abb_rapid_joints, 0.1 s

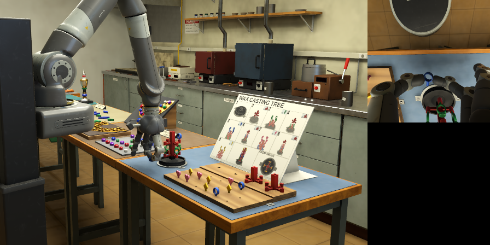R joints 1 35 -1 130 -4 17 -81, 454 -17 31, 0 -1 -100, 28 96 -1, 16, tips 0 -21 158, 30 110 168, 0 18 159, -30 113 166. Torso joints 831. Base. Camera -616 -1223 480, 71 68 -19, 70 -72 1
MoveAbsJ [0.9,35.0,-1.2,130.0,-3.7,17.4,-80.8], vmax, fine, tool0;
g_MoveTo 16.0;
Set_thumb [0.0,-21.1,158.0];
Set_index [30.3,110.1,168.1];
Set_middle [0.0,18.2,159.2];
Set_ring [-30.3,113.4,166.4];
Set_torso [830.8];
Set_base [0.0,0.0,0.0];

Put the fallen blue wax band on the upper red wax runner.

MoveAbsJ [-5.3,33.4,-5.3,130.3,-7.0,18.8,-79.4], vmax, fine, tool0;
g_MoveTo 12.4;
Set_thumb [0.0,-19.9,157.3];
Set_index [30.3,110.7,167.6];
Set_middle [0.0,16.9,159.0];
Set_ring [-30.3,117.3,163.8];
